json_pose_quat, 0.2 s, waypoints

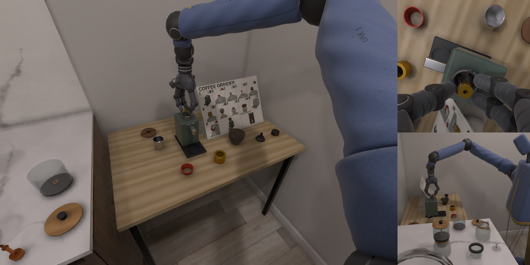R 863 -193 220, 0 1 -100, 91 42 0, 25, tips 0 -24 176, 15 24 178, -15 23 178. Base. Head -17 37. Camera 140 -31 634, 76 -23 -61, -30 -96 0
{"arm": {"position": [0.863, -0.193, 0.220], "rotation": [0.002, -0.540, -0.842, -0.002], "gripper": 0.025, "thumb": [0.000, -0.024, 0.176], "index": [0.015, 0.024, 0.178], "middle": [-0.015, 0.023, 0.178]}, "base": [0.000, 0.000, 0.000], "head": [-0.301, 0.645]}

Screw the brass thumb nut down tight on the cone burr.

{"arm": {"position": [0.865, -0.193, 0.224], "rotation": [0.003, -0.374, -0.927, -0.002], "gripper": 0.026, "index": [0.015, 0.023, 0.178], "middle": [-0.015, 0.022, 0.178]}, "head": [-0.299, 0.646]}
